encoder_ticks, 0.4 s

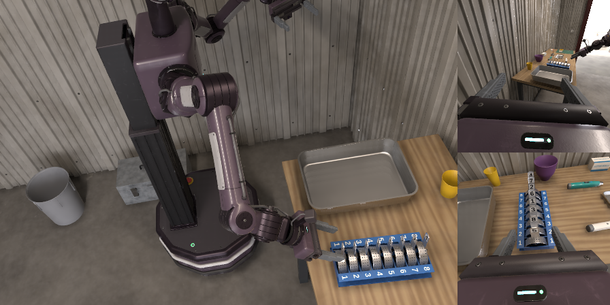R joints 149 42 110 89 63 3 -40, 416 -672 136, 80 -5 -60, -6 -100 0, 70. L joints 24 39 5 119 -65 13 -121, 504 103 286, 39 -92 -7, -92 -39 -8, 110. Torso joints 668. Camera 231 -1191 1140, -4 66 -75, 98 -11 -14
3744,2527,3303,3065,2769,2079,1594,70,2320,2486,2102,3398,1313,2195,671,110,668

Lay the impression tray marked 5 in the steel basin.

3717,2559,3369,3033,2724,2076,1589,36,2319,2487,2103,3398,1312,2195,671,110,668
